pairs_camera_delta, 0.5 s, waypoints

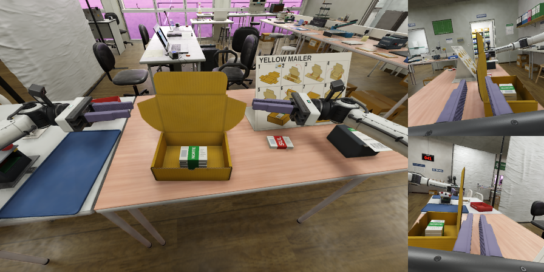R 175 -107 492, -98 -12 14, 18 -66 73, 14. L -246 -85 471, 99 -10 12, 16 66 -73, 40. Base. Head 0 44. Camera 1241, 0 -72 -70

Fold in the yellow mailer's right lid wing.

R: position x=-1 y=+0 z=+0 | L: position x=+121 y=-3 z=+3 rotation rx=+1.0 ry=+5.8 rz=+5.3 grip=-16 | base forward=+0 left=+0 turn_left=+0.0
